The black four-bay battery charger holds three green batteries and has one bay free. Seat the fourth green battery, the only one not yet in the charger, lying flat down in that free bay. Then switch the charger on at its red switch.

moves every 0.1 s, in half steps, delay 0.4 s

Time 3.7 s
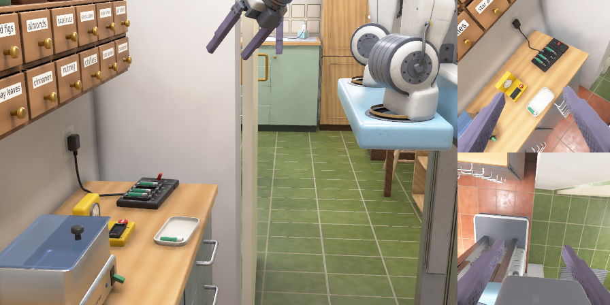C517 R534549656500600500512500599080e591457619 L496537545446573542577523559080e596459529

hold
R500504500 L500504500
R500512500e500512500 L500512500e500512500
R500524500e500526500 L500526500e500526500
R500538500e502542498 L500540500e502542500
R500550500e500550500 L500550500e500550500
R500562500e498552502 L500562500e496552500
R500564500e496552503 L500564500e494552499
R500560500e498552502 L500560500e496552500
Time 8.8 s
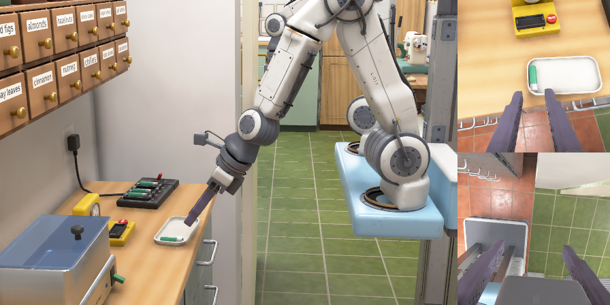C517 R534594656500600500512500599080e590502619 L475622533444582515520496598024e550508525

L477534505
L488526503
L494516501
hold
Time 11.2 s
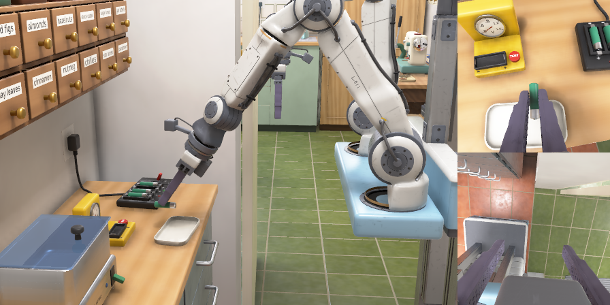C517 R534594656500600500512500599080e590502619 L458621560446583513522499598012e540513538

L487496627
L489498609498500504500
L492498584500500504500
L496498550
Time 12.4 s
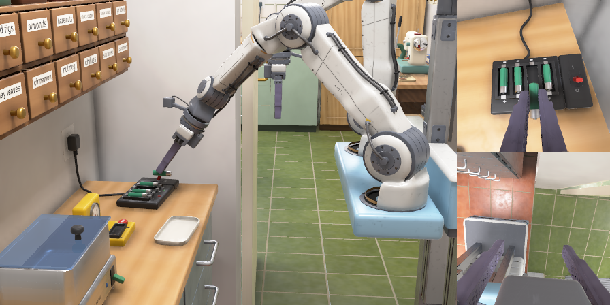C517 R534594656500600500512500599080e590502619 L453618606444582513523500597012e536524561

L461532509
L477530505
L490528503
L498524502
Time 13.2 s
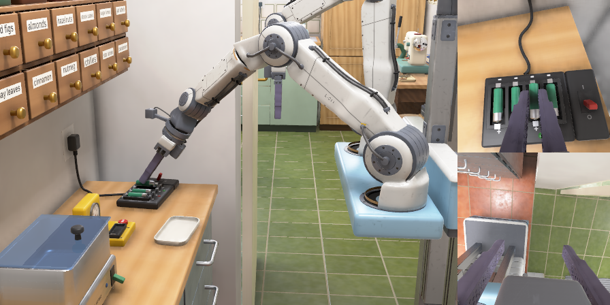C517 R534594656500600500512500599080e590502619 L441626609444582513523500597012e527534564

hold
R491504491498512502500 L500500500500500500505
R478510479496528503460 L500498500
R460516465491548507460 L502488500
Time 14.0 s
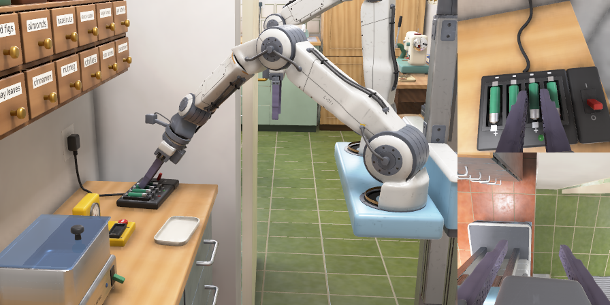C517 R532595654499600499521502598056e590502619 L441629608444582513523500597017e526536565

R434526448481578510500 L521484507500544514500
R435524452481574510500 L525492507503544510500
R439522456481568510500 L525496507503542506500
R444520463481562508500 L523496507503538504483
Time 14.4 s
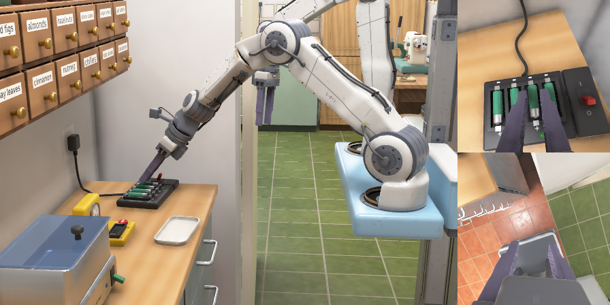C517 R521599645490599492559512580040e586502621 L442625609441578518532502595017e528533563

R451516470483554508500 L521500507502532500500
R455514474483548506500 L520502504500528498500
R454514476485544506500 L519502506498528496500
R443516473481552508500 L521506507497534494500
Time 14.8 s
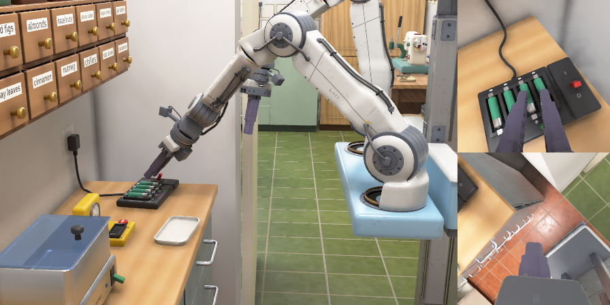C517 R510603637480597488586523546000e581503622 L446623610443574534555504584017e530528559

R431520470477562509500 L525510507495540493500
R421522468471570511500 L529518508493546491500
R417524472469574508500 L529526508489546489500
R416526476465574508500 L526534505489538489500
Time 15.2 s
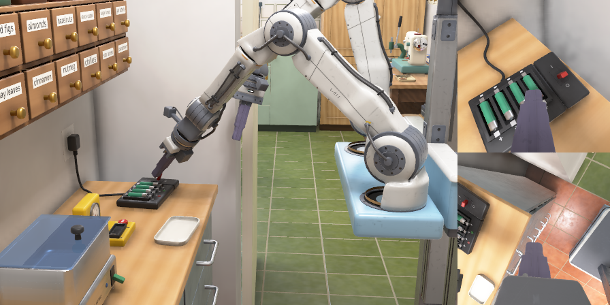C517 R501606633473595485594529517000e577504623 L449623611450574544568503573000e529527556

R416526480463572506500 L518540502489526489500
R419530484461572503500 L510536499
R421532489462570501500 L508532499
R420538494460570501500 L508528497
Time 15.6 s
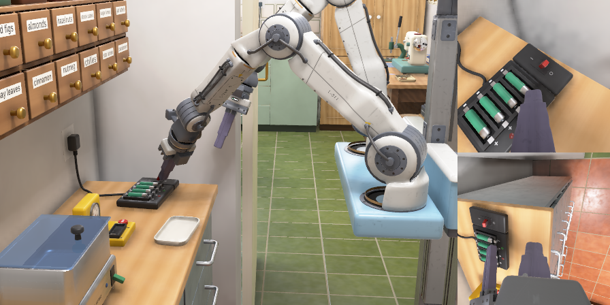C517 R488610628462591483590533473000e569506624 L454626613467579552585502553000e526529554

R420542498458568499500 L511528495
R419552504460564499500 L513532495
R423558507464558498500
R437554509476544499500
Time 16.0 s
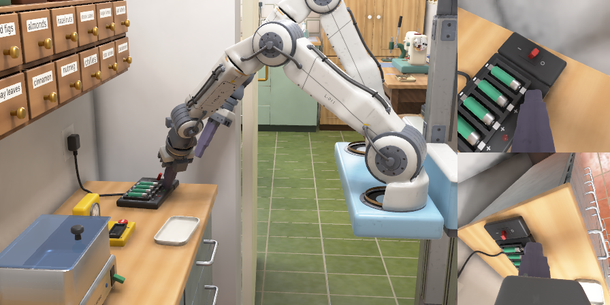C517 R474615625453586482569523431000e558510625 L456631613474582551589500546000e523532555

R455544507488530499500
R475526505496516500500
R488512503
hold
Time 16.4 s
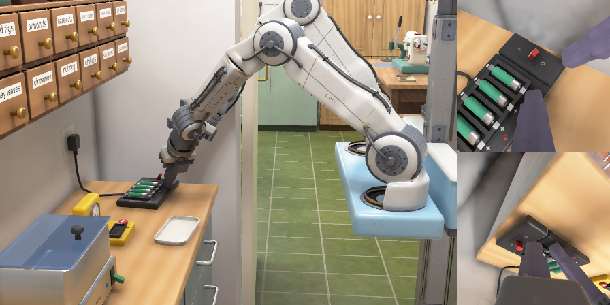C517 R460625625447582481538503408000e545517628 L456631613472580553589501546000e523532555

hold
hold
R492498501
R484498502
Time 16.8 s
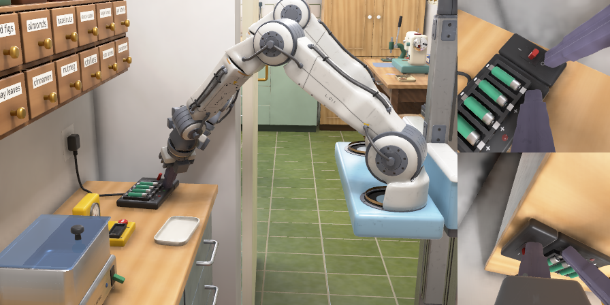C517 R456629626445582484528500404000e539522628 L456631613472580553589501546000e523532555

R479498504
R477496505
R479496506
R475496507
R475498505
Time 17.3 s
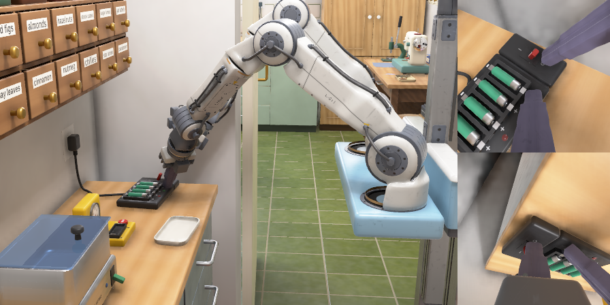C517 R455629626445582484528500404000e538522628 L456631613472580553589501546000e523532555

R477498503
R486498502
R492500501
hold
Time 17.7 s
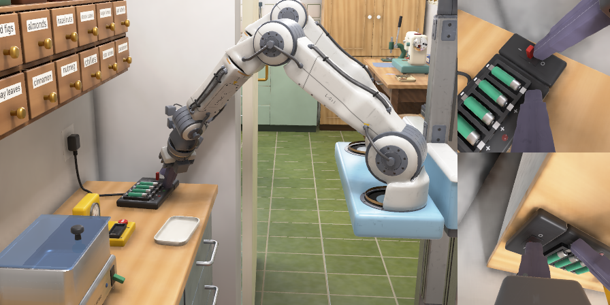C517 R451628627445582484529500404000e537523628 L456631613472580553589501546000e523532555

hold
R508494499500500500500 L506516499
R520484498498498498500 L500498500
R537468496 L502478496497502496500
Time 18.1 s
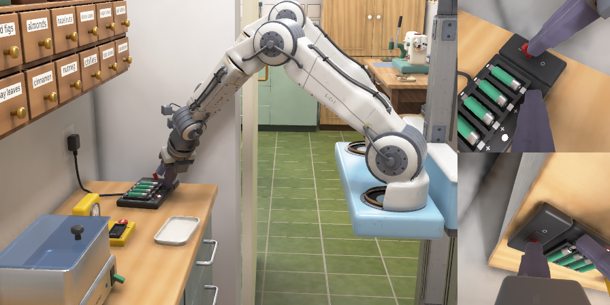C517 R449628628445582484529500404000e536525629 L456631613472580553589501546000e523532555

R549452496498498496500 L509454491498504500500
R557438497 L521426472
R559430499500500498540 L537416456500504500540
R554430500500502500540 L550418439500502500540
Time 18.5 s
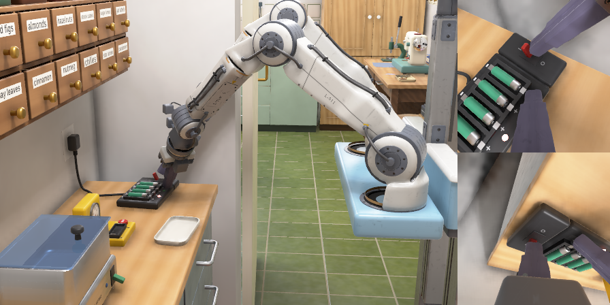C517 R451627628446582483529499404000e537524629 L456631613473581552589500545000e523532555

R548434500502502502540 L554426434500500498540
R538446501502500504540 L550444439498498498540
R528458501 L540460452498496498540
R518476502500500502500 L523478473
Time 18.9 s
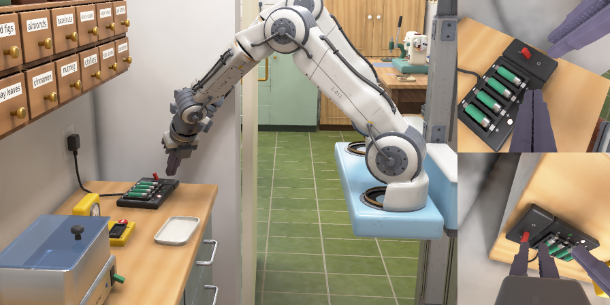C517 R460616627447583482530499404028e547516627 L460620608474581552590501544016e529525551

L512490487
hold
hold
hold
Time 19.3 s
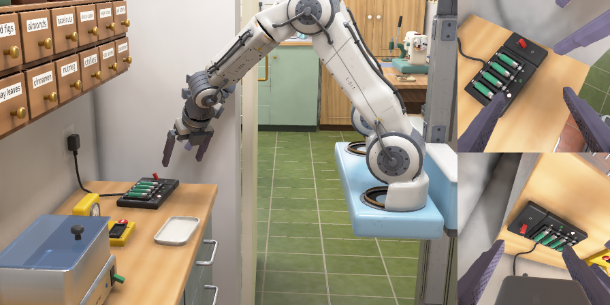C517 R467607627445582483529500404080e558510626 L468610598474582551589500545080e539515543

hold
hold
hold
hold
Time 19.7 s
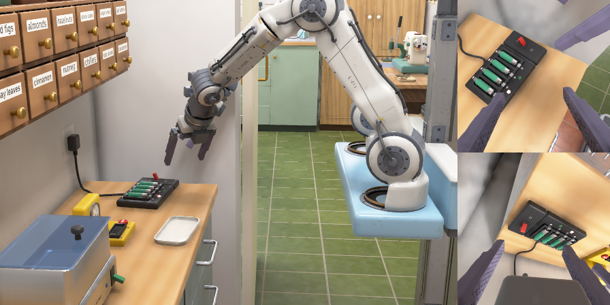C517 R467606627445582483529500404080e559509625 L469609597474582551589500545080e541514542

hold
hold
hold
hold
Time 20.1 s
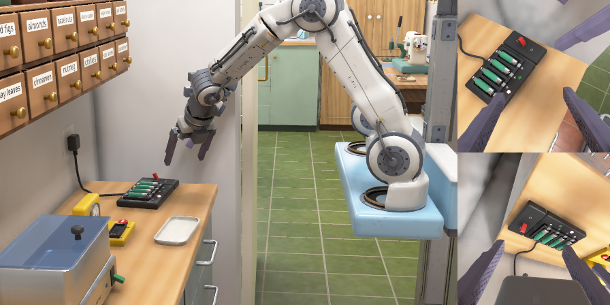C517 R467606627445582483529500404080e559509625 L469609597474582551589500545080e541514542

done
